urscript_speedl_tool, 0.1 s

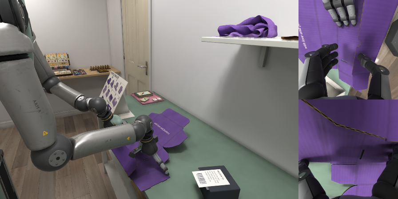R 6 591 698, 14 98 15, -65 -3 76, 126, tips 0 -103 124, 23 102 128, 0 101 129, -23 102 129. L -138 523 816, 42 88 24, -75 48 -45, 51, tips 0 34 144, 23 -34 147, 0 -34 147, -23 -34 147. Base. Camera 591, 0 36 93, 100 1 0

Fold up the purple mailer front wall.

speedl(in_tool([0.000, 0.000, 0.000, 0.00, 0.00, 0.00]), a=5) # right
rq_move(0) # right
set_thumb([0.000, 0.000, 0.000]) # right
set_index([0.000, 0.000, 0.000]) # right
set_middle([0.000, 0.000, 0.000]) # right
set_ring([0.000, 0.000, 0.000]) # right
speedl(in_tool([0.002, 0.009, -0.060, 0.00, 0.00, 0.00]), a=5) # left
rq_move(184) # left
set_thumb([0.000, 0.000, 0.000]) # left
set_index([0.000, 0.000, 0.000]) # left
set_middle([0.000, 0.000, 0.000]) # left
set_ring([0.000, 0.000, 0.000]) # left
set_base([0.000, 0.000, 0.00])
